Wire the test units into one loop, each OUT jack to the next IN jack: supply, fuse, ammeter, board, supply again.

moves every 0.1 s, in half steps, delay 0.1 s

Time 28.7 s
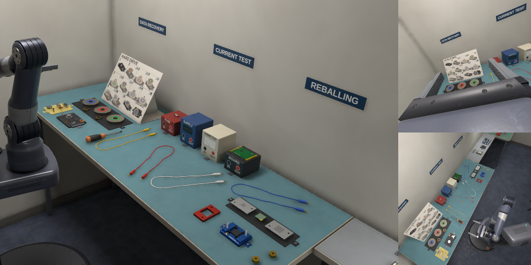C528 R354656680568507573573506432110e372617587

B526429515
B526430514
B525433514
B524433514
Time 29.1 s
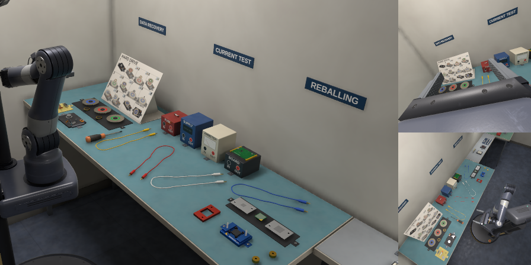C528 R377656661564507576576506435110e398617569

B523435513
B522437512
B522438513
B521441512
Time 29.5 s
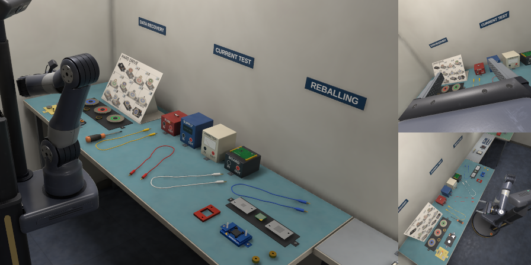C528 R397656645561507579578506438110e423617553

B520444511
B519448511
B518451510
B516455509
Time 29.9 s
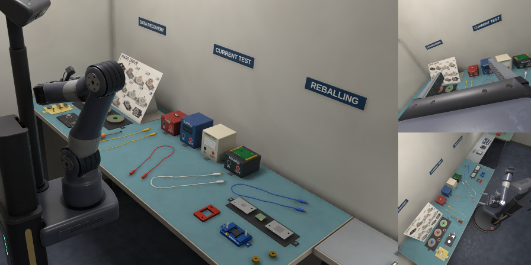C528 R416656631559507581580506441110e444617540

B515458509
B514461508
B512466507
B510470506
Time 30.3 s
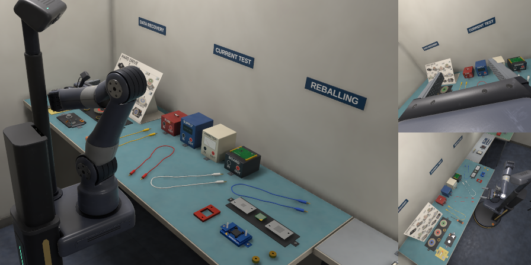C528 R429656622557507582582506443110e460617532

B509475505
B507480504
B506485503
B504489502
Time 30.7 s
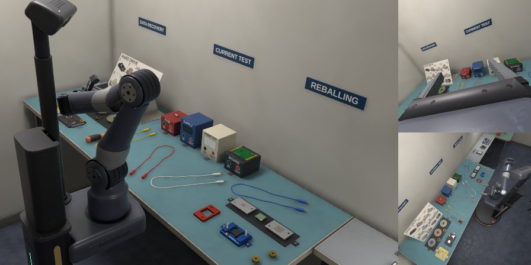C528 R436656617556507583583506444110e468617527

B502493501
hold
hold
hold
